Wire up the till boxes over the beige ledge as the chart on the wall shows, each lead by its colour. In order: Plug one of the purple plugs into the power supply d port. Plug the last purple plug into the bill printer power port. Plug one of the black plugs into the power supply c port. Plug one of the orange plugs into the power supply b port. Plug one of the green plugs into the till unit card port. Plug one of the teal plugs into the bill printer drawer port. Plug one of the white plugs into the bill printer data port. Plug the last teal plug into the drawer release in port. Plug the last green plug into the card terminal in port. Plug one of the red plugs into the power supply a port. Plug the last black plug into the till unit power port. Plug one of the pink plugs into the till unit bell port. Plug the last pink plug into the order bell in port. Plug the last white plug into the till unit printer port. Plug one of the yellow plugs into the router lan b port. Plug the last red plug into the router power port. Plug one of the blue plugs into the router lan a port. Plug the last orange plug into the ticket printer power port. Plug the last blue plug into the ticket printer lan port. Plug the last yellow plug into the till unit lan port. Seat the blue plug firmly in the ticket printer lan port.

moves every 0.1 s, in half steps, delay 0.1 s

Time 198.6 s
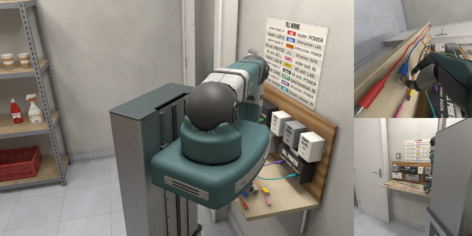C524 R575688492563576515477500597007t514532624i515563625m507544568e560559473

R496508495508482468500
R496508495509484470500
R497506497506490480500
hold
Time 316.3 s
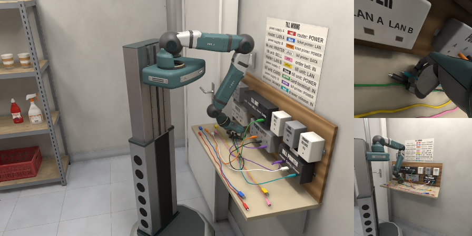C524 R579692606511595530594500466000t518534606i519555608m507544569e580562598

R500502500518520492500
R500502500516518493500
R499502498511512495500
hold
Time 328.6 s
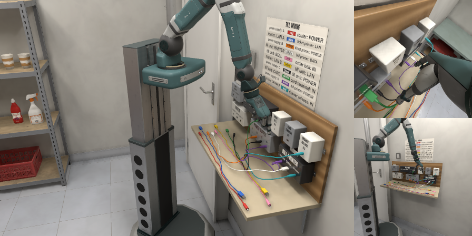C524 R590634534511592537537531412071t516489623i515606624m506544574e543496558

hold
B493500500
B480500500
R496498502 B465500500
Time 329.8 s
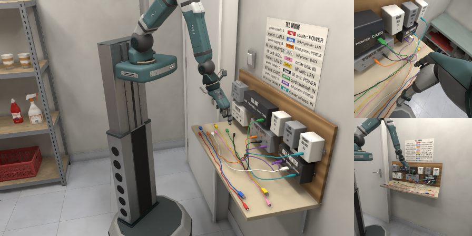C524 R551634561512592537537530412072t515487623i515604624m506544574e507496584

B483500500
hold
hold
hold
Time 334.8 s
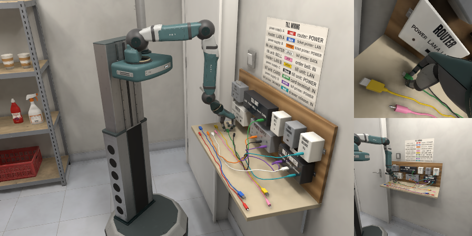C524 R570688628501600501600499499005t515533624i515562627m506544574e536547624

Rt500503499i501493498m500500499
Rm500500497
hold
Rt501504499m500500497
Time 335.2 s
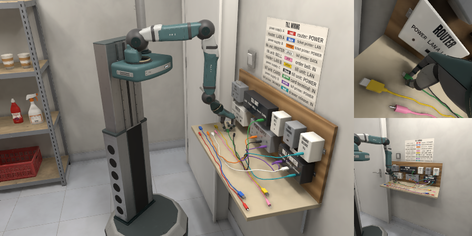C524 R570688628501600501600499499004t515533625i515560626m506544573e536547624

Rm500500497
hold
R497504499504506500500
R497504497512518501500
R496504495518526501500
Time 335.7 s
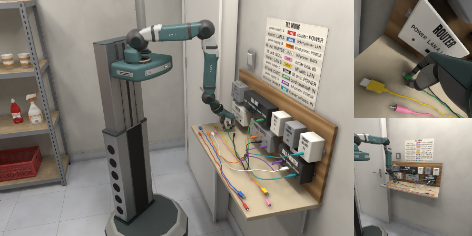C524 R570688628501600502600499497004t515533624i515560626m506544569e536547624

R495504493519528498500
R495504493521528497500
R497504493520528496500
R496504491520528496500
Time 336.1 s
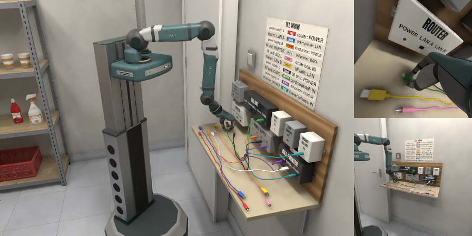C524 R570688628505598517597500475004t515533624i516560626m506544569e536549622

R496504491521528493500
R495504493521528493500
R495506493520526491500
R494506492521526488500
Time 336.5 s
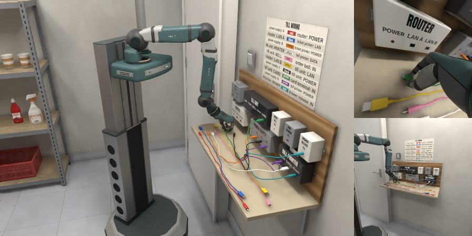C524 R570688627513595528591500458004t515533624i516560626m506544569e537551621

R494506492521526488500
R496506491520526487500
R496508491521524484500
R494508492521522482500
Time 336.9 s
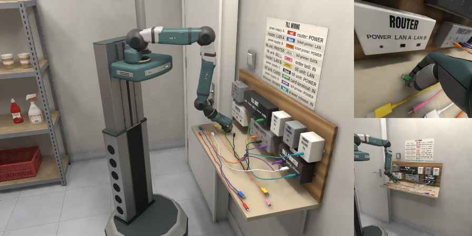C524 R569688626527588539582500442004t515533625i516560626m506544569e537555620

R495508493521522482500
R495508493522520481500
R495508493522520480500
R496508491521518478500
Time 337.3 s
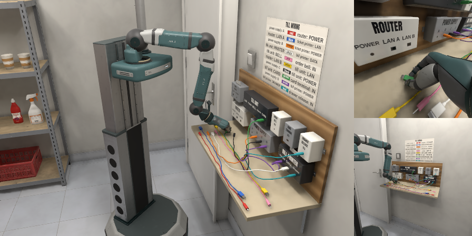C524 R569688625547575547570500429004t516532625i516559626m506544569e536565618

R496510491520516476500
R497508493516512482500
R497506497509506491500
R498504496
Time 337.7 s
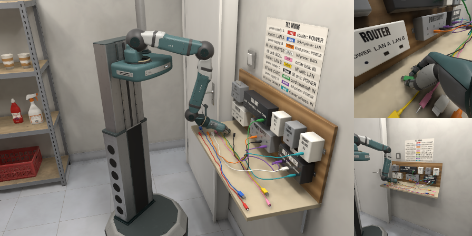C524 R569688625562561550563500422005t516532625i516559626m506544569e535573618

hold
hold
R499502498
Rt499512496i501492497m500500499
Rt500519493i502485494m500500498
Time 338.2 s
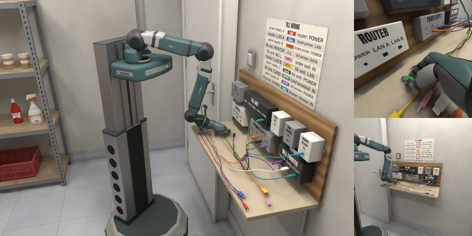C524 R569688624562560550563500422005t516532625i516559626m506544569e535573618

R499500498t501525490i504478491m500500497
R498484496m500500497
R496466491500502500500m500500497
R489450470500508500500i504477490m500500497
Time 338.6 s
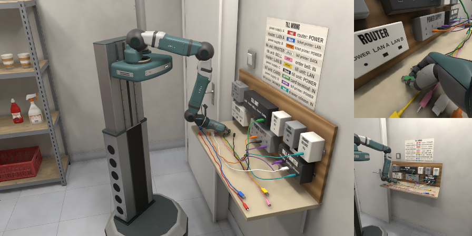C524 R569687624562560550563500422002t515534624i516559626m506544566e535572618

R478444446499514503500
R470446428499518503500
R468450418501522502500
R470452413501524502500t507521492i498476489m500501499
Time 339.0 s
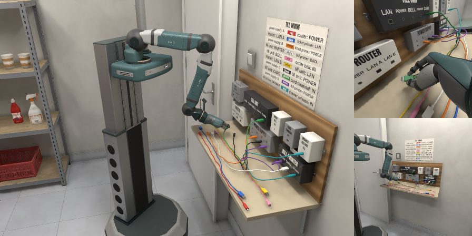C524 R565676614565561544555501417001t512536623i522558626m506544564e535561609

R472452412499524503500
R475452410499524503500t510522492
R477452409501524502500
R478450411501524502500
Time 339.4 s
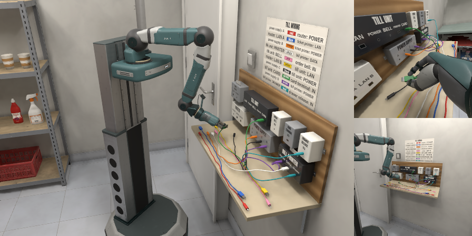C524 R559665595571563532540502408002t512535623i520558626m506545563e531550595

R480448410499522503500t509523491i500477490
R484452409499522503500
R488454405499522503500
R496460403501520502500
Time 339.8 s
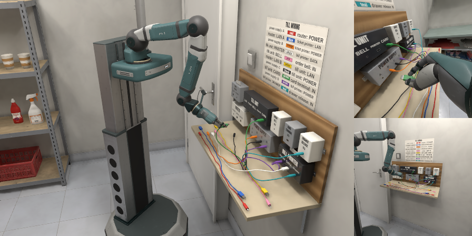C524 R555655575574564520524503403003t517534624i519559626m506545563e523537583

R505466402501518502500
R514472399501516502500
R520478397499514503500
R526484396499512503500
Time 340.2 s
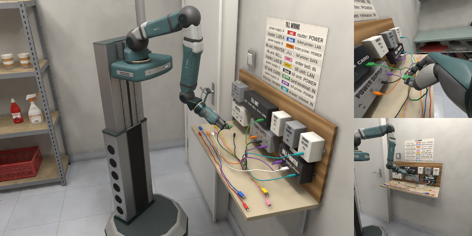C524 R557647554576565510510504401003t520534624i519559626m506545563e515527575

R530488399501512502500
R535488401501510502500
R541488405502508504500
R552488409
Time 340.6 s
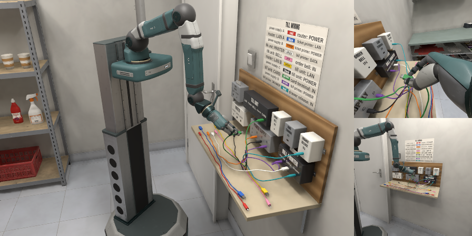C524 R564644532575566504502504400003t520534624i519559626m506545563e510525570

R562488418501502502500
R573490428501500502500
R582490439501496502500
R586492451499494503500
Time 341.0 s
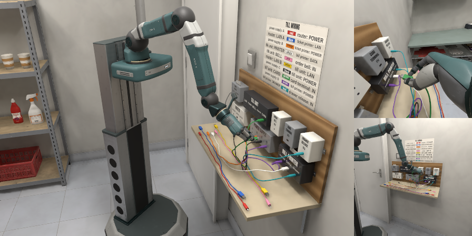C524 R578642515574567504500505400003t520534624i519559626m506545563e509528568

R583494461501494502500
R570496480501494502500
R551498497500494500500
R528500503t501524491i501477490
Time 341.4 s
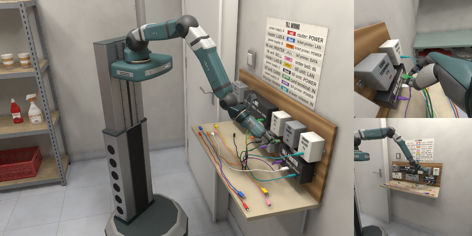C524 R596641507573568507504506400003t520534624i519559626m506545563e513536569

hold
hold
hold
R503498501491492509500
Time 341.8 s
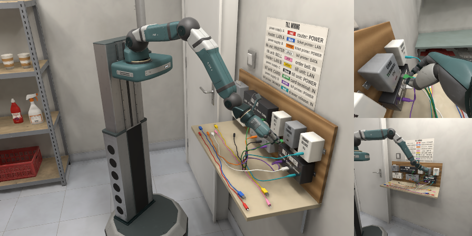C524 R599641508573568508506506400003t520534624i517559626m506545563e514538569

R505496502483482516500t500520492i503480491
R508494503480480520500t499518493i502481492
R508496503482480519500t499517494i501482493
R508496503485484515500t500516494i500483493
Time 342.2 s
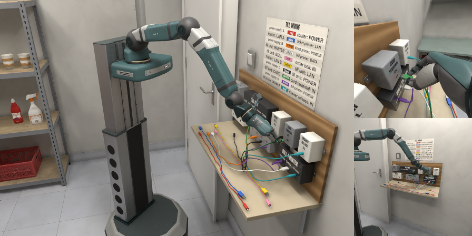C524 R600641508565576508516497401003t519534624i519559626m506545563e514538570

R508496503487488510500t500516494i502484494
R507498501493492505500t499515495
R503500501i502485495
hold
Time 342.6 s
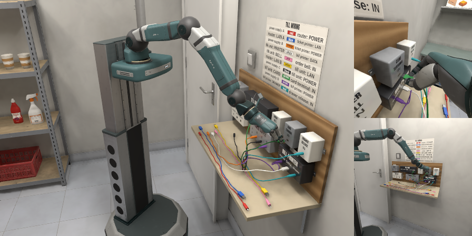C524 R601640508558581507526490404003t519534624i516559626m506545563e515538570

R498500501500500500500t499515495
hold
hold
hold
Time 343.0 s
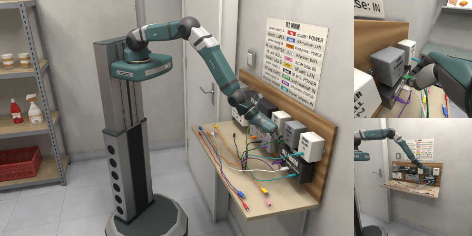C524 R601640508558581507526490404003t518534624i516559626m506545563e515538570

hold
R502500499
R504502500496498495500t498514495
R510504502492498492500
R510502502
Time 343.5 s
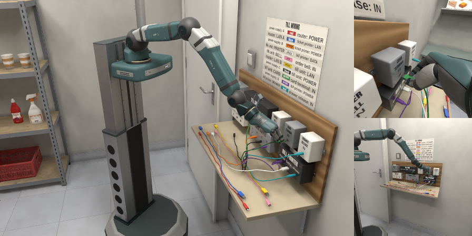C524 R602640508559580506526488404003t518534624i516560626m506545563e515538570

R508500503
R507500501
R507500501
R507498501
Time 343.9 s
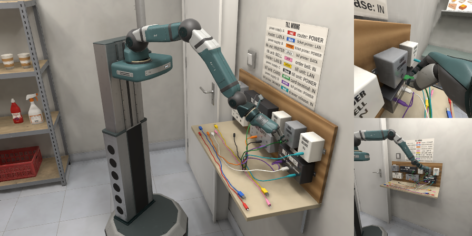C524 R603641509560580505526486405003t516534624i516560626m506545563e516540570

R507498501500500500500
hold
R505500502
R505502502
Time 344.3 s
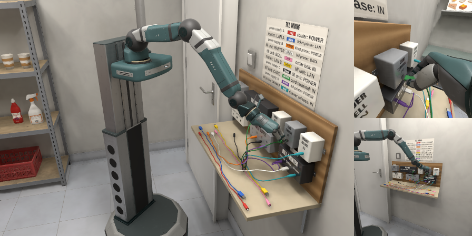C524 R604640509560580505526486405003t515534624i516560626m506545563e516540571

hold
hold
R496500502
R488502499501504497500
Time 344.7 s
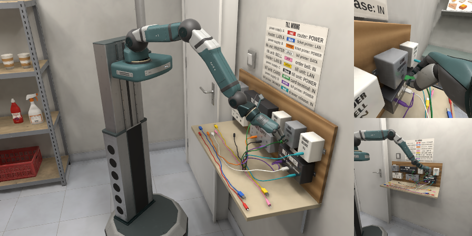C524 R603640509560580505526486405003t515534624i516560626m506545563e516540571

R485502496508510494500
R485502496516514491500
R489500496518516487500
R491502495518518487500
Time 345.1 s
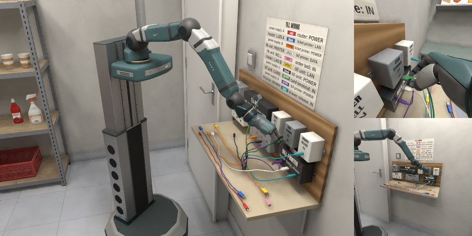C524 R601641508565576507519493402003t515534624i516560626m506545563e515539570

R489502496518518487500
R490502498519516489500
R493502499512510492500t502514496
hold
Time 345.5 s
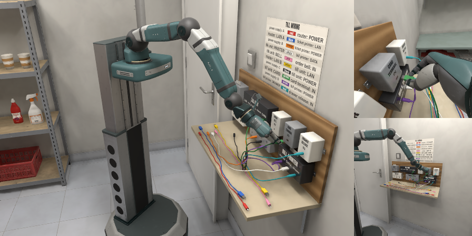C524 R600641508572569508506505400003t515534624i516560626m506545563e514539569

hold
hold
R505498502491492504500
R511498504481486506500
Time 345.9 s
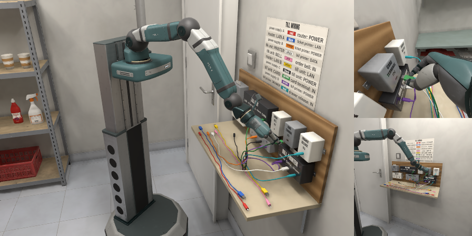C524 R599641508572569508506505400003t516534624i516559626m506545563e514539569

R513500505480486504500
R511500504486490504500
R507500501
hold
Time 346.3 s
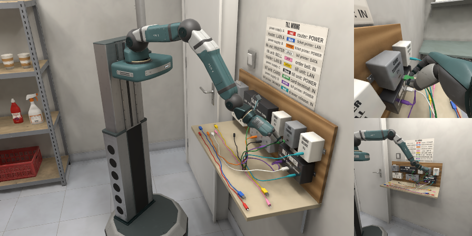C524 R602641508569572506515493401003t516534624i516559626m506545563e515540570

R500500500
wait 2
R504498500501500502500
R507498501502498504500
R507498501502498504500
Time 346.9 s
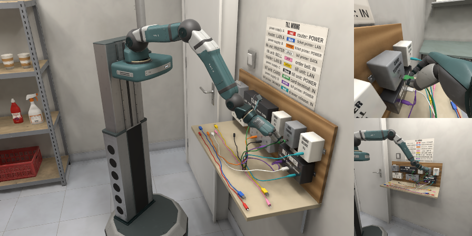C524 R603641508569572507516494401003t516534624i516559626m506545563e515540570

R507500501
R507500501
R507498501
R507498501
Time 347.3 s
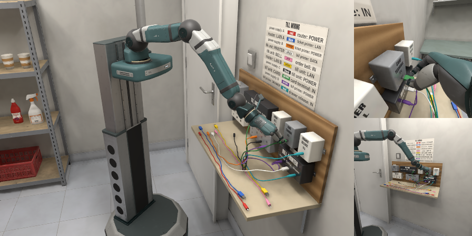C524 R604641509568573507516495401003t516534624i516559626m506545563e516541570

R508498503
hold
R505500502500500500500
hold
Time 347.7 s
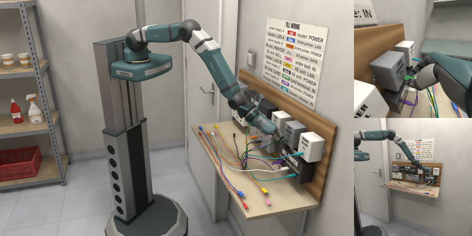C524 R604640509568573508517495401003t515534624i516560626m506545563e516541570

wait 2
R509500500503496512500t504517494i503482493
R512498501507492521500t505526489i505474488m500500501
R512496503505494515500t505527488i505472487
R512498503t505528488
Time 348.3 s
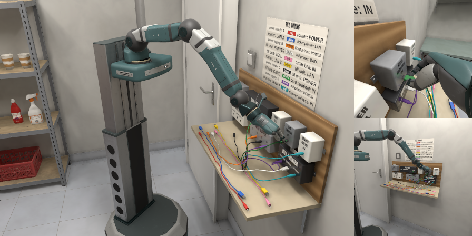C524 R604640509562578511519499402003t515535624i516559626m506545563e516540571

R515502504
R516502506500498500500
R516504506
R518504505
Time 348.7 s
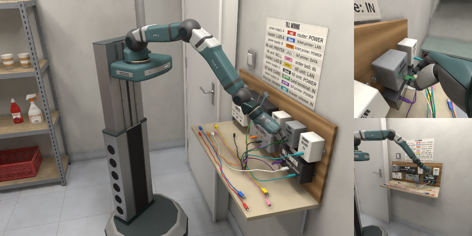C524 R605640509560579512520500402002t514535624i516559626m507545563e516540571

hold
hold
hold
R517504508t509527489m500500499
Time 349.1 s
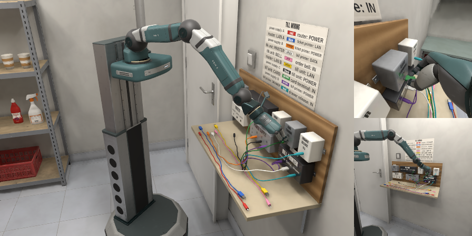C524 R606640509559579513520500402002t512536623i516560626m507545563e516541571

R517504510
R520506511t506526489i506470486
R520506511500498500500
R520506511
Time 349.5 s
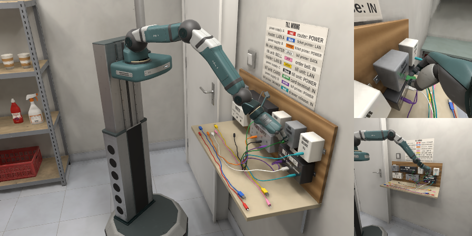C524 R606640509560579513521500402001t510537623i515560626m507545563e517541571

hold
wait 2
R518506512
R521506513
R522506514
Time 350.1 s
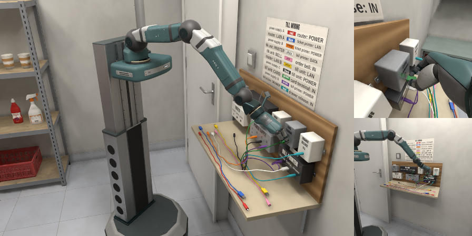C524 R607640509559579513521501402000t508537623i515560626m507545563e517541571

R522506514499498498500
R522506514
R519506513500498500500
hold
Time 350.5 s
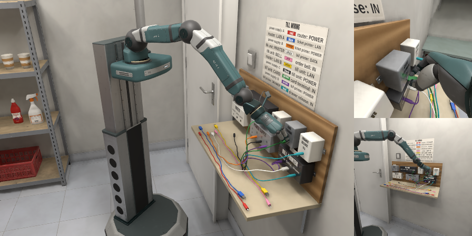C524 R607640510560579513521500402000t507538622i515561626m507545563e517542572

hold
R513506505t510517494i505475490
R507506501498500501500t509512497i503480493
R504504500t509509498i503484495
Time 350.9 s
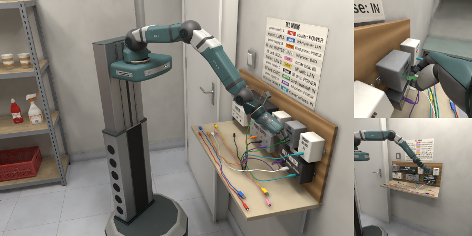C524 R607640509560579513521501402000t507537622i515560626m507545563e517542571

R504504498t508506499i502487496
Rt508505499i502489497
R504502500t506504500i501492498m500500501
R502502499i501493498m500500502
